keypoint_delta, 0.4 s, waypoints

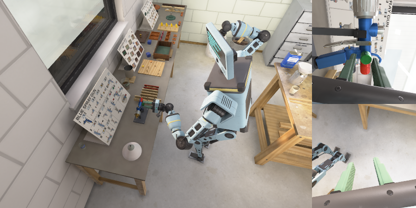R 516 917 1344, -33 94 -7, -23 -1 97, 40. L -89 1125 856, -98 0 21, 4 -98 18, 34. Base. Camera 2079, 0 79 61, 100 -1 0

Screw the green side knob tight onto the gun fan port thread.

R500500500 L500500499500510499501492502 B500500500
